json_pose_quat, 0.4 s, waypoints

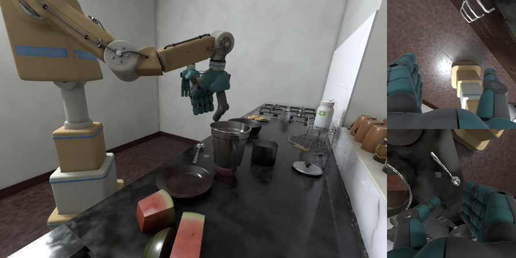R 630 -294 1047, -1 25 -97, -40 89 23, 54, tips 0 -42 180, 43 39 184, 14 39 184, -14 39 184, -43 39 184. L 653 241 1051, 0 0 -100, 0 -100 0, 156, tips 0 97 180, 43 -93 183, 14 -93 183, -14 -93 183, -43 -93 183. Camera 402 -983 1201, 21 93 -31, 98 -21 3
{"right": {"position": [0.630, -0.294, 1.047], "rotation": [0.020, -0.202, 0.971, 0.124], "gripper": 0.054, "thumb": [0.000, -0.042, 0.180], "index": [0.043, 0.039, 0.184], "middle": [0.014, 0.039, 0.184], "ring": [-0.014, 0.039, 0.184], "little": [-0.043, 0.039, 0.184]}, "left": {"position": [0.653, 0.241, 1.051], "rotation": [0.001, -1.000, 0.000, 0.001], "gripper": 0.156, "thumb": [0.000, 0.097, 0.180], "index": [0.043, -0.093, 0.183], "middle": [0.014, -0.093, 0.183], "ring": [-0.014, -0.093, 0.183], "little": [-0.043, -0.093, 0.183]}}

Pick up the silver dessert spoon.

{"right": {"position": [0.611, -0.281, 0.999], "rotation": [0.014, -0.413, 0.909, 0.063], "thumb": [0.000, -0.041, 0.180]}, "left": {"position": [0.653, 0.242, 1.051]}}
